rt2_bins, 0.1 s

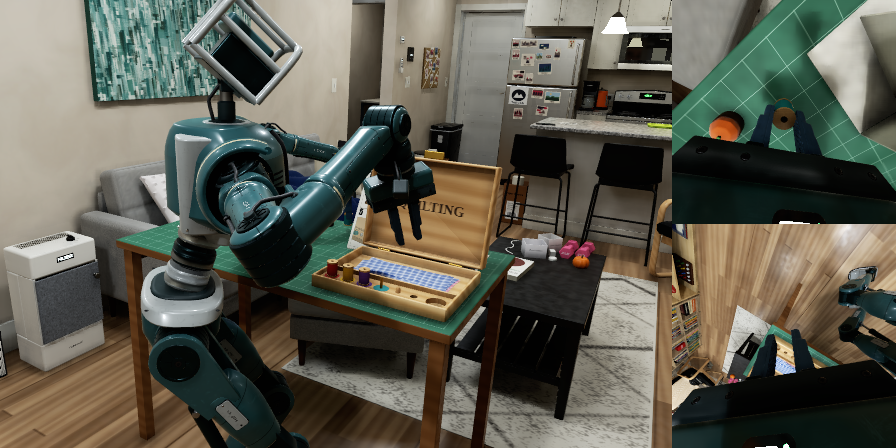R 322 -342 299, 30 13 -94, -95 5 -30, 22. L 478 579 66, 9 -2 -100, -10 -99 1, 28. Base. Camera -38 -1190 594, 25 92 -29, 97 -25 3

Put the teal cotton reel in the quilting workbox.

0 128 128 128 128 128 128 205 114 119 137 125 123 122 212 128 128 128
